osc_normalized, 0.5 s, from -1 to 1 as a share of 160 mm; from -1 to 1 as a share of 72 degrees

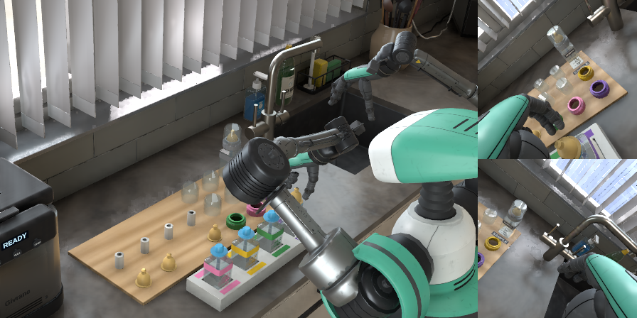R 463 -348 254, 0 0 -100, 100 0 0, 96, tips 15 -12 123, 21 106 124, 4 106 125, -13 107 122, -28 104 102. L 424 -81 146, 0 0 -100, -100 -1 0, 39, tips 14 -20 124, 23 -74 125, 6 -74 125, -10 -39 62, -21 -39 56. Base. Camera -423 1208 1131, 53 -67 -51, -76 -65 7

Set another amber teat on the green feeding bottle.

[0.000, 0.000, 0.000, 0.000, 0.000, 0.000, -1.00, 0.000, 0.000, 0.000, 0.000, 0.000, 0.000, 0.000, 0.000, 0.000, 0.000, 0.000, 0.000, 0.000, 0.000, 0.000, 0.325, 0.345, 0.102, 0.000, 0.000, 0.000, 0.14, 0.000, 0.000, 0.000, 0.000, 0.000, 0.000, 0.000, 0.000, 0.000, 0.000, -0.009, 0.014, -0.004, -0.010, 0.008, 0.000, 0.000, 0.000]
